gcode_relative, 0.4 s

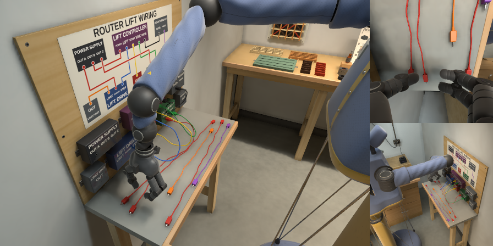R 695 243 75, 6 12 -99, -99 14 -5, 42, tips 0 -38 164, 15 27 160, -15 26 160. Base. Camera 335 681 768, 33 -74 -58, -91 -40 0

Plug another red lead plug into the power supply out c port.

G91 G1 X7.4 Y1.2 Z-0.9 A0.5 B0.3 C-0.5 S27.7
M100 (thumb) 0.0 7.2 -1.4
M100 (index) 0.0 -2.6 0.3
M100 (middle) 0.0 -2.6 0.3
